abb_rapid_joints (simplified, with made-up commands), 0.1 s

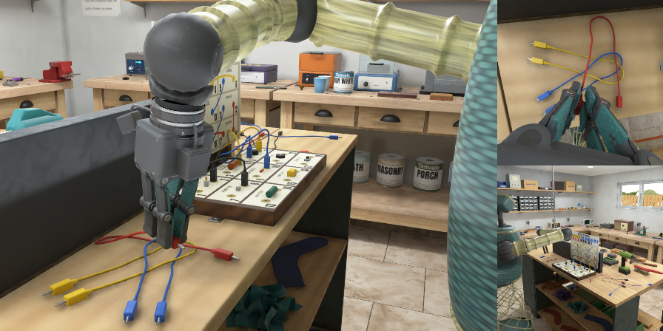R joints 101 -2 86 111 -91 -89 121, 487 278 967, 21 -4 -98, -15 -99 1, 11. Torso joints 604. Base. Camera 52 684 1219, 57 -77 -27, -80 -60 2
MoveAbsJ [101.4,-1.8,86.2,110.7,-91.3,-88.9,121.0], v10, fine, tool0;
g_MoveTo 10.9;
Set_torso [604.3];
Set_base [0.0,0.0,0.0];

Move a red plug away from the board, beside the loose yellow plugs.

MoveAbsJ [100.4,-6.0,86.3,103.4,-89.1,-90.1,129.9], v300, fine, tool0;
g_MoveTo 0.1;
